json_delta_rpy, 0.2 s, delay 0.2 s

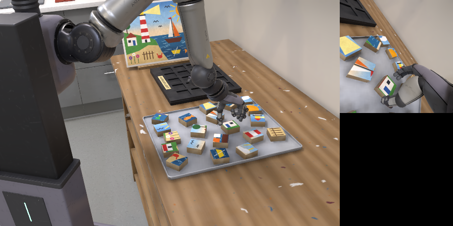R 199 -515 43, 0 0 -100, 59 -81 0, 53, tips 13 6 105, 20 72 105, 6 72 105, -9 34 55. Base. Camera -721 -599 610, 83 25 -51, 26 -96 -5

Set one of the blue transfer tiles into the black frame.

{"arm": {"position": {"x": -0.2, "y": 0.2, "z": -2.4}}}
